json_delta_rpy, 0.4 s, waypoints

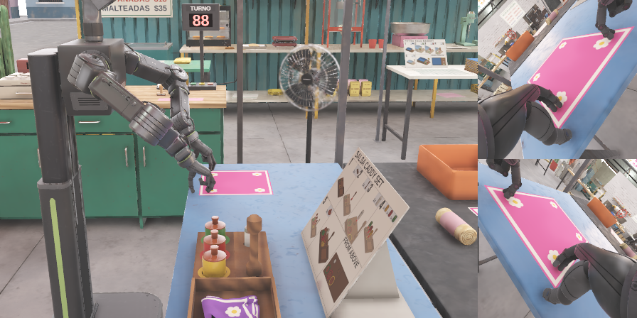R 403 -109 14, -4 -1 -100, 96 27 -4, 40, tips 12 13 104, 20 65 105, 5 66 105, -8 33 56, -17 33 50. L 406 109 15, -3 1 -100, -96 27 3, 40, tips 13 -13 105, 20 -65 105, 5 -66 105, -8 -34 55, -18 -32 50. Base. Camera 466 -1809 670, 4 95 -31, 100 -4 0

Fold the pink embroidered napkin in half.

{"right": {"position": {"x": -0.3, "y": -0.3, "z": -4.0}, "rotation": {"roll": 0.0, "pitch": -0.1, "yaw": -0.5}, "thumb": {"thumb_x": 0.1, "thumb_y": -0.2, "thumb_z": 0.0}, "index": {"index_x": 0.0, "index_y": 0.1, "index_z": 0.0}, "ring": {"ring_x": 0.0, "ring_y": 0.1, "ring_z": -0.7}, "little": {"little_x": 0.2, "little_y": 0.0, "little_z": 0.1}}, "left": {"position": {"x": -0.1, "y": 0.6, "z": -4.0}, "rotation": {"roll": 0.0, "pitch": 0.1, "yaw": 0.0}, "thumb": {"thumb_x": 0.1, "thumb_y": 0.2, "thumb_z": 0.0}, "index": {"index_x": -1.1, "index_y": -0.9, "index_z": -0.1}, "middle": {"middle_x": 0.0, "middle_y": -0.1, "middle_z": 0.0}, "ring": {"ring_x": 0.0, "ring_y": 0.0, "ring_z": -0.7}, "little": {"little_x": 0.2, "little_y": 0.1, "little_z": 0.0}}, "base": {"forward": 0.0, "left": 0.2, "turn_left": 0.0}}
